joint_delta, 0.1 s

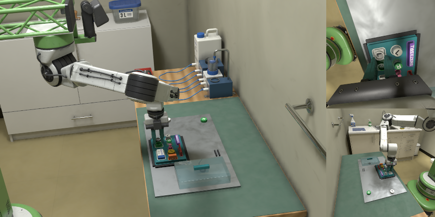R joints 43 92 -121 115 -102 61 -17, 674 51 843, 0 0 -100, 100 2 0, 22. Torso joints 435. Base. Camera 598 -1555 1861, 6 88 -47, 99 -10 -7

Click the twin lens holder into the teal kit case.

R500500500498503500497511 B500500500
